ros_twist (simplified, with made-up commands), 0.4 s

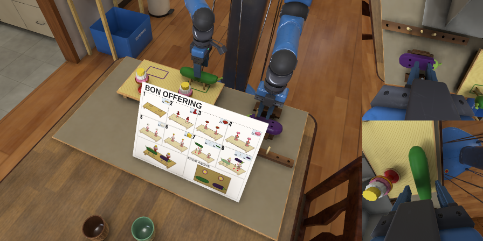R 344 -52 872, 1 0 -100, -100 0 -1, 64. L 454 244 855, 9 0 -100, 0 -100 0, 20. Base. Camera 1095 247 1595, -53 -29 -80, -44 90 -3

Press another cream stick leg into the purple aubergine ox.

right_twist: {linear: {x: 0.000, y: 0.000, z: 0.000}, angular: {x: 0.00, y: 0.00, z: 0.00}}
right_gripper: {position: 0.064}
left_twist: {linear: {x: 0.160, y: 0.108, z: -0.064}, angular: {x: 0.00, y: 0.17, z: 0.00}}
left_gripper: {position: 0.020}
cmd_vel: {linear: {x: 0.000, y: 0.000}, angular: {z: 0.000}}
